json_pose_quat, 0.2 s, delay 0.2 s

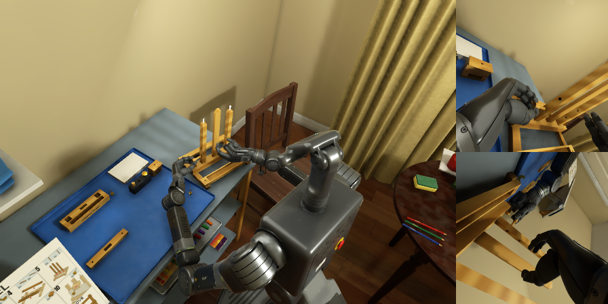R 519 -154 169, 99 -6 12, 6 100 0, 46, tips 15 16 124, 23 77 125, 7 77 125, -10 40 66, -22 40 59. L 581 -33 88, 3 -99 -11, -100 -3 0, 1, tips 15 -38 124, 24 -61 126, 6 -48 123, -10 -43 56, -22 -42 51. Base. Camera -148 578 1137, 46 -53 -72, -70 -71 7
{"right": {"position": [0.519, -0.154, 0.169], "rotation": [0.747, 0.020, 0.665, -0.025], "gripper": 0.046, "thumb": [0.015, 0.016, 0.124], "index": [0.023, 0.077, 0.125], "middle": [0.007, 0.077, 0.125], "ring": [-0.010, 0.040, 0.066], "little": [-0.022, 0.040, 0.059]}, "left": {"position": [0.581, -0.033, 0.088], "rotation": [0.464, 0.535, -0.521, 0.478], "gripper": 0.001, "thumb": [0.015, -0.038, 0.124], "index": [0.024, -0.061, 0.126], "middle": [0.006, -0.048, 0.123], "ring": [-0.010, -0.043, 0.056], "little": [-0.022, -0.042, 0.051]}, "base": [0.000, 0.000, 0.000]}

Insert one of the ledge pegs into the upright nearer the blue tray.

{"right": {"index": [0.023, 0.076, 0.125], "little": [-0.021, 0.040, 0.059]}, "left": {"position": [0.580, -0.039, 0.088], "rotation": [0.466, 0.534, -0.519, 0.478], "gripper": 0.000, "thumb": [0.019, -0.047, 0.121], "index": [0.022, -0.051, 0.123], "middle": [0.006, -0.046, 0.123], "little": [-0.021, -0.041, 0.051]}}
